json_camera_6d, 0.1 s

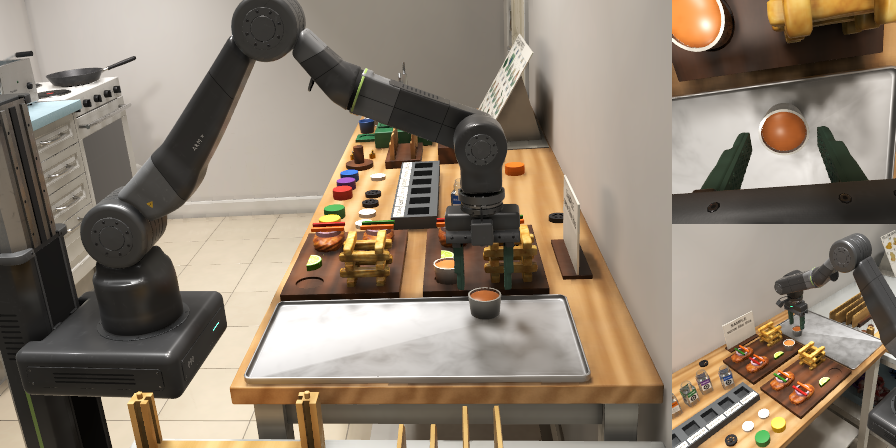R 235 90 1208, 10 94 34, 98 -2 -21, 62. Base. Camera 580, -9 -94 -34
{"arm": {"position": [0.235, 0.090, 1.208], "rotation": [0.189, -0.352, 0.917, 0.977, -0.023, -0.211], "gripper": 0.062}, "base": [0.000, 0.000, 0.000]}

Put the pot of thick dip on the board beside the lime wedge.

{"arm": {"position": [0.236, 0.099, 1.212], "rotation": [0.189, -0.352, 0.917, 0.977, -0.023, -0.211], "gripper": 0.062}, "base": [0.000, 0.000, 0.000]}
